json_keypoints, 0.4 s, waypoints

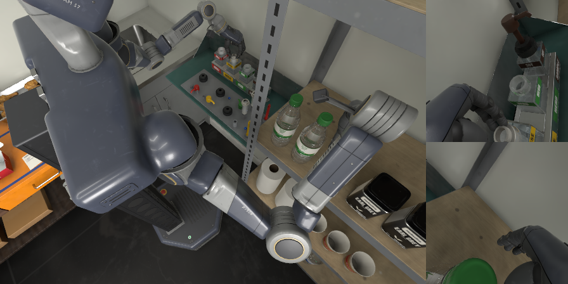R 493 -356 1230, 0 0 -100, 94 34 0, 96, tips 15 -12 123, 21 106 124, 4 106 125, -13 107 122, -28 104 102. L 597 246 1048, 4 0 -100, -74 68 -3, 19, tips 15 -27 125, 24 -60 125, 6 -63 125, -10 -43 56, -22 -42 51. Base. Camera 59 -432 1744, 23 43 -87, 82 -57 -7
{"right": {"points": [493.5, -355.7, 1350.2, 438.4, -375.3, 1230.4, 547.6, -336.2, 1229.9], "thumb": [14.9, -12.0, 123.1], "index": [21.1, 105.6, 124.2], "middle": [3.9, 106.3, 125.3], "ring": [-12.6, 106.7, 121.6], "little": [-28.1, 104.4, 102.2]}, "left": {"points": [592.4, 247.0, 1168.2, 582.2, 259.7, 1047.7, 611.1, 233.1, 1048.8], "thumb": [14.8, -27.2, 124.6], "index": [23.8, -59.5, 125.5], "middle": [5.8, -63.5, 125.3], "ring": [-10.5, -43.0, 56.1], "little": [-22.1, -42.0, 50.8]}, "base": [0.0, 0.0, 0.000]}

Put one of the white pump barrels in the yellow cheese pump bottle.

{"right": {"points": [493.7, -355.5, 1350.1, 438.6, -375.1, 1230.4, 547.8, -336.2, 1229.9]}, "left": {"points": [592.7, 246.7, 1168.5, 581.8, 260.0, 1048.0, 612.0, 232.3, 1049.2], "thumb": [15.4, -26.0, 124.5], "index": [23.8, -61.5, 125.5], "middle": [5.9, -65.5, 125.3], "ring": [-9.8, -42.5, 56.0], "little": [-21.7, -42.1, 50.7]}, "base": [0.1, -0.1, 0.000]}
